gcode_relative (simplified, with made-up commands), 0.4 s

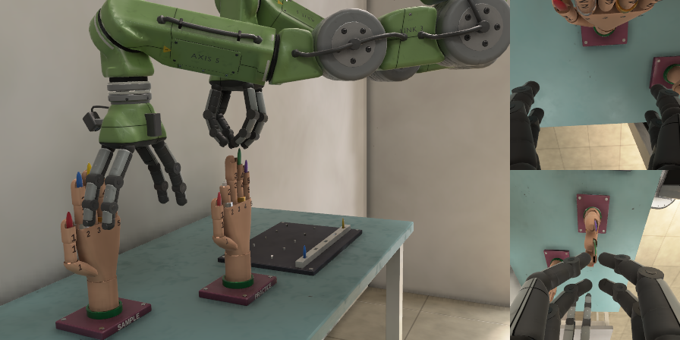R 408 222 1080, -3 20 -98, -99 -15 0, 8, tips 19 -12 147, 18 12 146, -18 12 147, -18 -12 147. L 423 449 1008, 0 0 -100, 0 -100 0, 126, tips 18 74 147, 18 -74 147, -18 -74 147, -18 74 147. Base. Camera -144 1014 1185, 53 -83 -16, -84 -54 -3

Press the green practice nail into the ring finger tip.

T1 G91 G1 X0.8 Y0.2 Z0.0 A0.0 B-0.5 C0.0 S0.0
T1 M100 (thumb) 0.0 6.9 -0.1
T1 M100 (index) 0.0 -4.8 0.0
T1 M100 (middle) 0.0 -4.3 0.0
T1 M100 (ring) 0.0 5.1 0.0
